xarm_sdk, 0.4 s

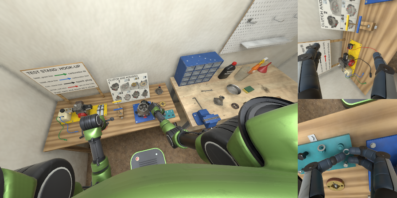R 468 -207 838, -1 -3 -100, 11 99 -3, 4, tips 0 -12 129, 12 11 131, -12 7 129. L 448 247 1147, 76 5 -64, -64 -4 -76, 126, tips 0 75 145, 12 -74 147, -12 -74 147. Base. Head -12 58. Camera 100 -14 1833, 52 -11 -85, -21 -98 0
right.set_servo_cartesian([468.3, -207.3, 837.9, -178.2, -0.2, 173.4])
right.set_gripper_position(29)
right.move_thumb(0.0, -12.1, 129.4)
right.move_index(11.5, 11.3, 131.2)
right.move_middle(-11.5, 7.4, 129.4)
left.set_servo_cartesian([447.7, 247.4, 1146.6, -130.1, 0.0, -86.1])
left.set_gripper_position(850)
left.move_thumb(0.0, 75.2, 145.4)
left.move_index(11.5, -74.1, 146.5)
left.move_middle(-11.5, -74.1, 146.5)
base.move(0.0, 0.0, 0.0)
head.move(-11.9, 58.1)

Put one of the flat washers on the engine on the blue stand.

right.set_servo_cartesian([468.2, -207.0, 861.7, -178.3, -0.2, 173.3])
right.set_gripper_position(12)
right.move_thumb(0.0, -11.1, 128.5)
right.move_index(11.5, 9.1, 130.3)
right.move_middle(-11.5, 7.5, 129.4)
left.set_servo_cartesian([447.2, 247.5, 1146.7, -130.2, 0.0, -86.1])
base.move(0.0, 0.1, 0.0)
